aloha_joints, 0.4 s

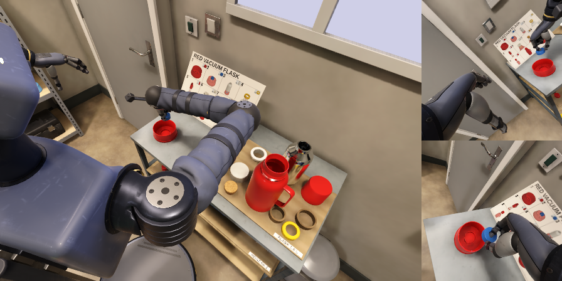R joints 82 22 -97 100 45 -71 78, 553 4 149, -1 0 -100, 98 18 -1, 1, tips 16 37 124, 16 60 125, 6 45 65, -10 42 58, -22 41 52. L joints 22 59 3 106 83 -73 -18, 529 362 290, 21 -15 -97, -79 55 -26, 96, tips 15 12 123, 21 -106 124, 4 -106 125, -13 -107 122, -28 -104 102. Torso joints 789. Camera -62 -322 817, 62 12 -78, 23 -97 3
[0.390, 1.031, 0.059, 1.856, 1.445, -1.280, -0.308, 1.00, 0.015, 0.012, 0.123, 0.021, -0.106, 0.124, 0.004, -0.106, 0.125, -0.013, -0.107, 0.122, -0.028, -0.104, 0.102, 1.431, 0.378, -1.690, 1.750, 0.781, -1.239, 1.363, 0.01, 0.016, 0.037, 0.124, 0.016, 0.060, 0.125, 0.006, 0.045, 0.065, -0.010, 0.042, 0.058, -0.022, 0.041, 0.052, 0.789]

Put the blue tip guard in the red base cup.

[0.390, 1.031, 0.060, 1.856, 1.446, -1.281, -0.308, 1.00, 0.015, 0.012, 0.123, 0.021, -0.106, 0.124, 0.004, -0.106, 0.125, -0.013, -0.107, 0.122, -0.028, -0.104, 0.102, 1.328, 0.282, -1.749, 1.591, 0.672, -1.145, 1.398, 0.00, 0.017, 0.043, 0.122, 0.017, 0.054, 0.123, 0.006, 0.045, 0.063, -0.010, 0.043, 0.057, -0.021, 0.041, 0.052, 0.789]
